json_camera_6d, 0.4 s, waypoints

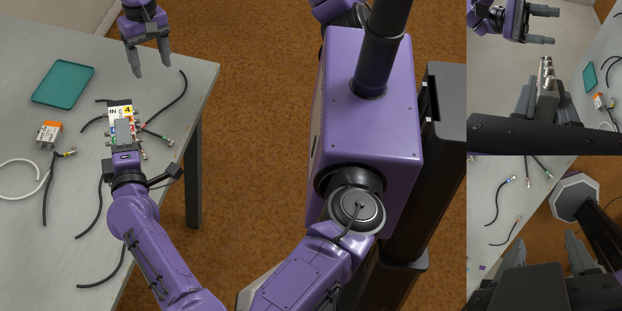R -178 -196 1365, 8 75 65, 85 -39 35, 60. L -218 -50 1238, -20 -77 60, -4 62 78, 24. Camera 2049, 4 -63 -78
{"right": {"position": [-0.178, -0.196, 1.365], "rotation": [-0.516, -0.528, 0.675, 0.853, -0.391, 0.346], "gripper": 0.060}, "left": {"position": [-0.218, -0.050, 1.238], "rotation": [0.979, -0.131, 0.156, -0.041, 0.623, 0.781], "gripper": 0.024}}

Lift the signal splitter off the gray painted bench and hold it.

{"right": {"position": [-0.193, -0.145, 1.477], "rotation": [-0.722, -0.332, 0.607, 0.661, -0.587, 0.466], "gripper": 0.060}, "left": {"position": [-0.222, -0.035, 1.225], "rotation": [0.979, -0.129, 0.156, -0.040, 0.630, 0.775], "gripper": 0.000}}
